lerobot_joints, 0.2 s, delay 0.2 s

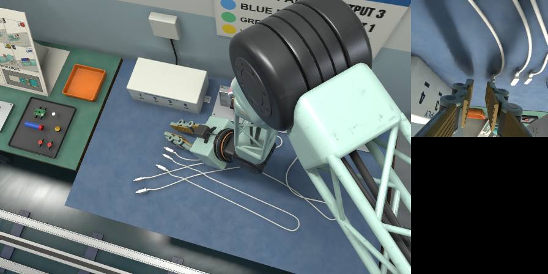R joints 48 74 105 -30 -53 0, 743 -597 39, 76 -25 -60, 31 95 0, 23. Torso joints 353. Base. Camera 480 -255 1060, 15 -31 -94, -97 -21 -9
{"j1.pos": 48.3, "j2.pos": 74.4, "j3.pos": 105.1, "j4.pos": -30.4, "j5.pos": -52.7, "j6.pos": 0.2, "grip.pos": 13, "t1.pos": 352.5, "forward.pos": 0.0, "left.pos": 0.0, "turn_left.pos": 0.0}

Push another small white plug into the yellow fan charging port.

{"j1.pos": 47.6, "j2.pos": 74.4, "j3.pos": 105.7, "j4.pos": -29.5, "j5.pos": -53.1, "j6.pos": -0.1, "grip.pos": 13, "t1.pos": 352.4, "forward.pos": 0.0, "left.pos": 0.0, "turn_left.pos": 0.0}
